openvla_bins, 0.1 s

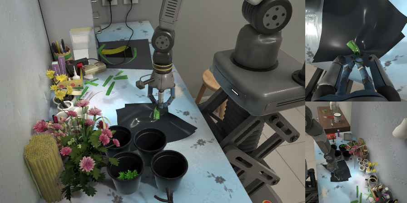R 28 8 918, -2 83 56, 8 -56 82, 0, tips 0 -9 124, 7 0 120, 0 5 124, -12 0 123. Camera 628, 0 -79 -61

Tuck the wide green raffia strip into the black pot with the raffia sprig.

128 128 128 128 129 128 0 128 128 128 128 128 128 128 128 128 128 128 128
